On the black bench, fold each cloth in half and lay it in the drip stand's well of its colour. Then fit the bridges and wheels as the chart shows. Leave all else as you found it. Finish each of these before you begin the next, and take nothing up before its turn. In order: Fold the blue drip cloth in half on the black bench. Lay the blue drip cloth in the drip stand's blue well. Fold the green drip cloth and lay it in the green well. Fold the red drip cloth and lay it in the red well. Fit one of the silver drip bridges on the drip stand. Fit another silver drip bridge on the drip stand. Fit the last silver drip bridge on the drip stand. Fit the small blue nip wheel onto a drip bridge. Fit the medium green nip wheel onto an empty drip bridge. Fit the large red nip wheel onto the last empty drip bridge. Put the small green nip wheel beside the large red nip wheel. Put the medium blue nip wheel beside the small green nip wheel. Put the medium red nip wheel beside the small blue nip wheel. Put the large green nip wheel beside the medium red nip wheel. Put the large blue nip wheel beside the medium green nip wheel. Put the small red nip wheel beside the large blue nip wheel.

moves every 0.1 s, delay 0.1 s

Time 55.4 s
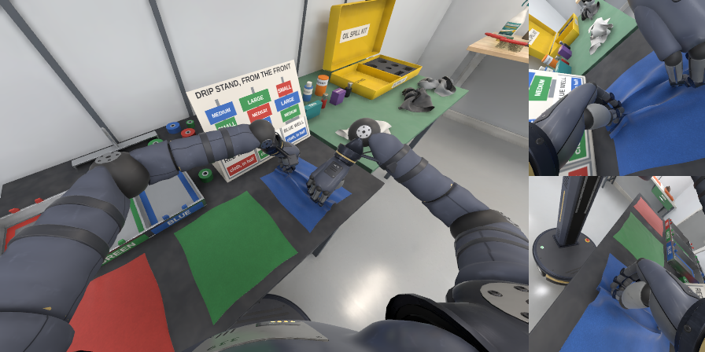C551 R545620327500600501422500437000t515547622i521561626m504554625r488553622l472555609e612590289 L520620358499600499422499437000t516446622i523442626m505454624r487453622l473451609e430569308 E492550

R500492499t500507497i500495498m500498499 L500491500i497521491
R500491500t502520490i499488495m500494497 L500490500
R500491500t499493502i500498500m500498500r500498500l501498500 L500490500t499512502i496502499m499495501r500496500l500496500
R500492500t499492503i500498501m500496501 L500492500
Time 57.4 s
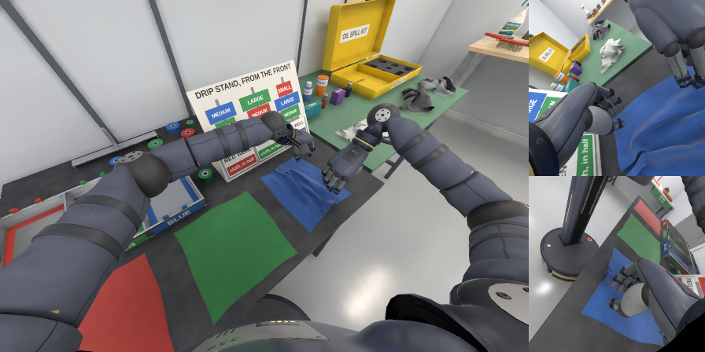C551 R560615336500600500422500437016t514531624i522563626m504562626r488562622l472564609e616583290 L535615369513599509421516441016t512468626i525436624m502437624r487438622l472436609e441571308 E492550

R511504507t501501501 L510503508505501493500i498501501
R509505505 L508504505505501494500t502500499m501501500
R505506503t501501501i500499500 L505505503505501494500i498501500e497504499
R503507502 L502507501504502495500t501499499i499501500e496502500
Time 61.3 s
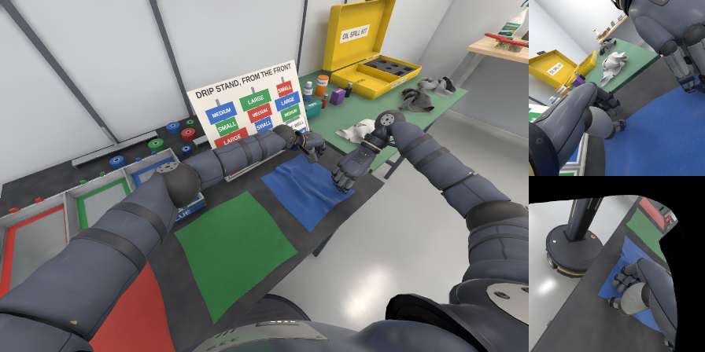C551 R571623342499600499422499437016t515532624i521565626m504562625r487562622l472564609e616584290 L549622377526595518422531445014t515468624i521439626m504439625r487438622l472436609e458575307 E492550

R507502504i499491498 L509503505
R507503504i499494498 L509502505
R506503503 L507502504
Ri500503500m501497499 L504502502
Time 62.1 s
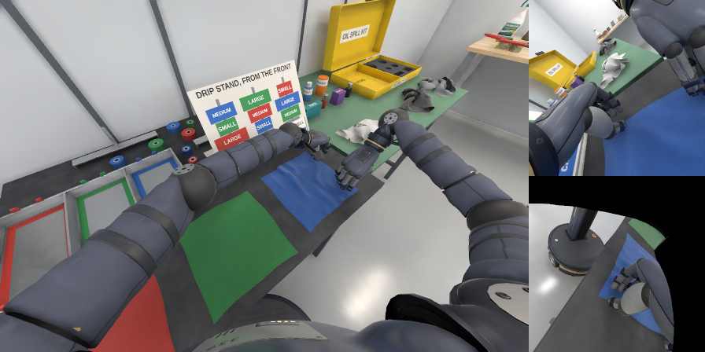C551 R573623343500600500422500437014t515532624i521560625m504563626r487562622l472564609e616583290 L553622379525595518422531445015t514469625i521439626m504439625r487438622l472436609e464575305 E492550

R501497501t500484500i500519500m500513499r500516500l500512500 L500498500t501515499i500486500m500487500r501491500l500486500
R500492500t500477500i499530499m500524500r500523500l500522500e504490501 L499493499t501527498i500481500m500481500r501484500l500481500
R498486499t500473500i500530499m500527501r500520501l499524498e505486502 L497488498t501537497i500474500m500478501r500479500l499479499
R498484498t500478500i500520500m500520501r500520500l500520496 L496486498t500528499i500477500m500476500r500474500l501482497
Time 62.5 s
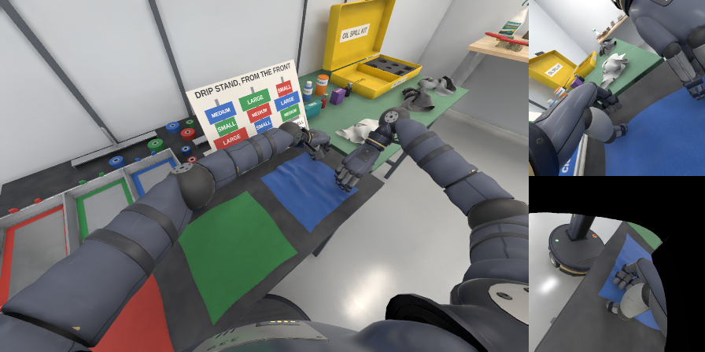C551 R573621343500600500422500437051t515515625i521583625m504578625r487580622l472581610e617580290 L553620379525595517422531445048t516486624i521423626m504424626r488426622l472420610e461573306 E492550

R497489498m500514500r500514499 L495490498500500501500t499512500i500484499
R497495498i500502501l501505498 L495495497499500502500t499500501r500489499
R497498498 L495499497498500502500
R496499498r500501500l500501500 L494499497497499503500t500498501l500499500
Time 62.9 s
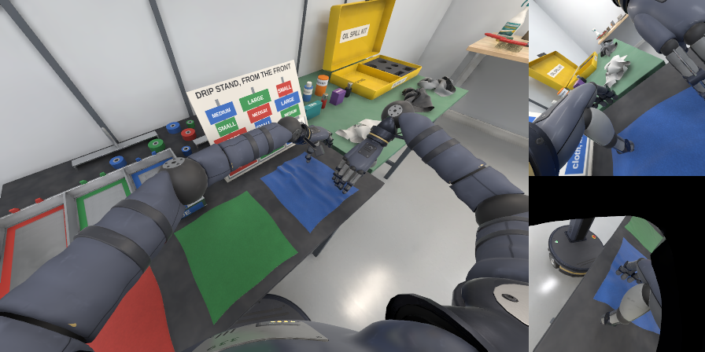C551 R572617342500600500422500437085t514497625i521597625m504596625r487597621l472597606e618579290 L551617378524596517422529445086t515505624i521403625m504404626r488403622l473406607e458572307 E492550

R494500497500501500500 L493499495497499503500
R493500496 L492499495498500503500l499498500
R493500496 L491501495498500504500l499498499
R492500496 L491500495497499504500
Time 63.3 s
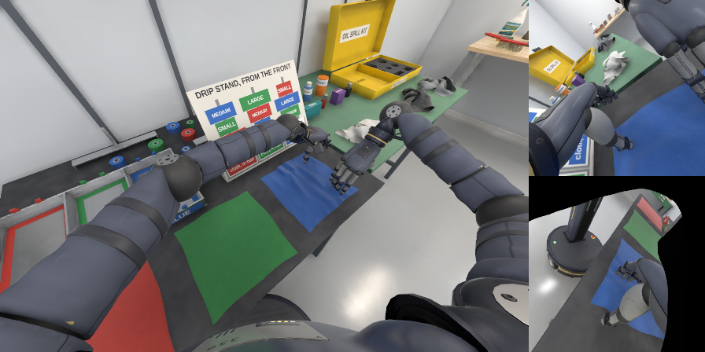C551 R570617341500600500422500438085t514497625i521597626m504597625r487598621l472597606e618580290 L547617376519597513421523444085t515503625i521403625m504403625r488403621l473404607e455570308 E492550

R491500495 L490500494497500504500
R490500494500501500500 L489499493497500504500
R489500494 L488499492497500503500
R489500493 L488500492498499503500
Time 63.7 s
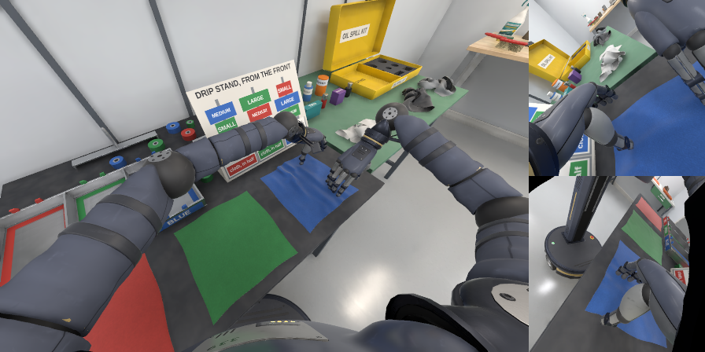C551 R566617339500600500421500439085t514497625i521597626m504597625r487598622l472597606e618580289 L543617373513599509420516442085t515503625i521403625m504403625r488403621l473405607e451568309 E492550

R488500493 L487501492498499504500
R487500493500501500500 L486500492497500504500e488493502
R486500493 L485500492497500503500
R485500492 L485500491497500503500
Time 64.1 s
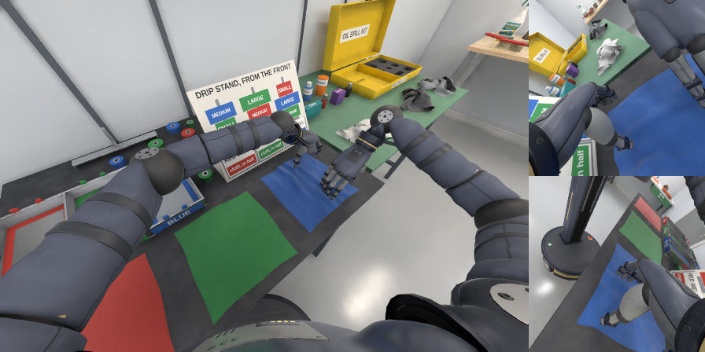C551 R560617336500600500421500439085t514497625i521597626m504597625r487598622l472597606e617581289 L537617369508600506420510441085t515503625i521403625m504403625r488403621l473405607e445566309 E492550

R484500491 L484501490497499504500
R485500491 L484500490498499504500
R486500492500501500500 L485500491498500503500
R488500494 L487500492498500502500
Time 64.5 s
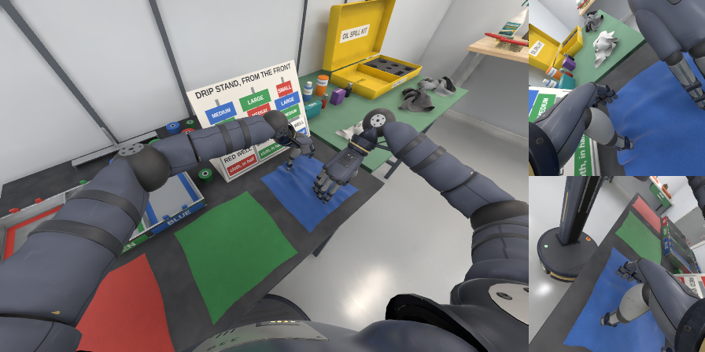C551 R554617332501600500420500439085t514497625i521597626m504597625r487598622l472597606e616583289 L530617365502600503420504440085t515503625i521403625m504403625r488403621l473405607e439565309 E492550

R491500495 L490500494498500502500
R494500497 L493500496
R497500498
hold
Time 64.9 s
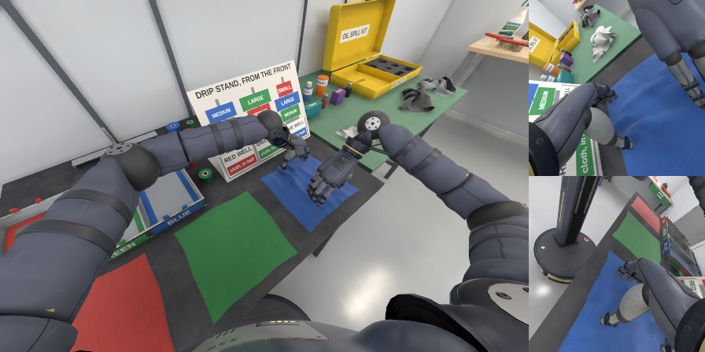C551 R550617331501600500420500440085t514497625i521597626m504597625r487598622l472597606e616584290 L526617363500600500420501440085t515503625i521403625m504403625r488403621l473405607e436565309 E492550

hold
R500502500 L500502500
R500504500 L500505500
R500507500 L500508499
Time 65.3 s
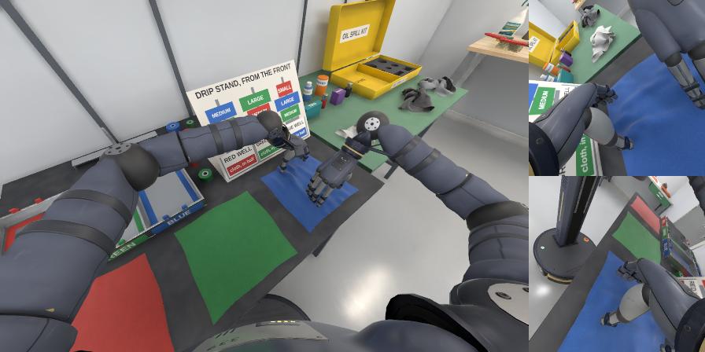C551 R550618330501600500420500440085t514497625i521597626m504597625r487598622l472597606e616584289 L526618363500600500420500440085t515503625i521403625m504403625r488403621l473405607e436565309 E492550

R499509500500500501500 L500509499
R499509500 L500509500
R499507500 L500508500
R499506499 L500506500499500501500
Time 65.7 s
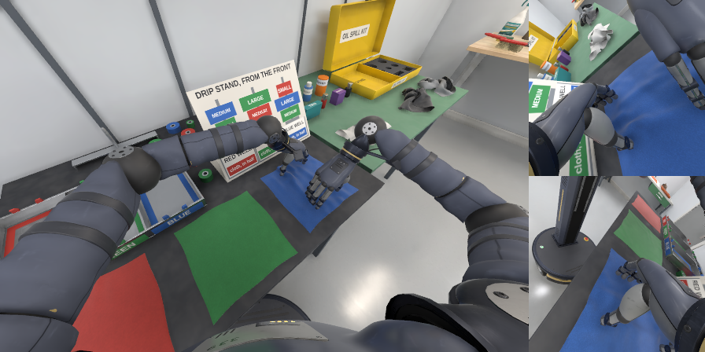C551 R550622330500600500420500440085t514497625i521597626m504597625r487598622l472597606e616585289 L526622362500600500420500440085t515503625i521403625m504403625r488403621l473405607e436568309 E492550

R500504499 L500504500
L500502500
R500500500
hold
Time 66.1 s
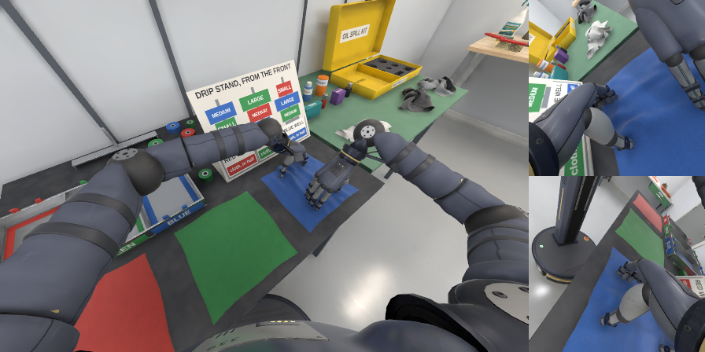C551 R550623330500600500420500440085t514497625i521597626m504597625r487598622l472597606e616585288 L526623363500600499420499440085t515503625i521403625m504403625r488403621l473405607e437568309 E492550

hold
R500501500
L500502500
R500502500 L500504500
L499505499
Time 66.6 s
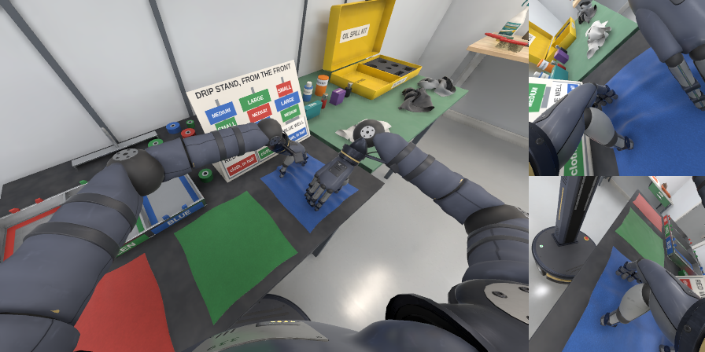C551 R550624330500600500420500440085t514497625i521597626m504597625r487598622l472597606e616586289 L526623363500600500420500440085t515503625i521403625m504404625r488403621l473405607e437568309 E492550

R500502500 L499505499
Lm501499500
R500503500 L500505500
Rt501500500
R500503501499500500500
Rt501501500m500501501
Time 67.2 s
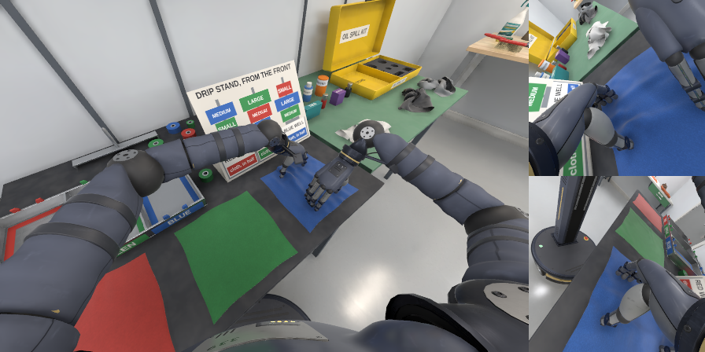C551 R550624331499600500420499440085t514496624i521597626m504596625r487598622l472597606e616586289 L526624363500600500420500440085t515503625i521403625m504403625r488403621l473405607e437569309 E492550

Ri500500499 L500506500t500500499m501499501
Rm499502501
R500503500
Lt500499500
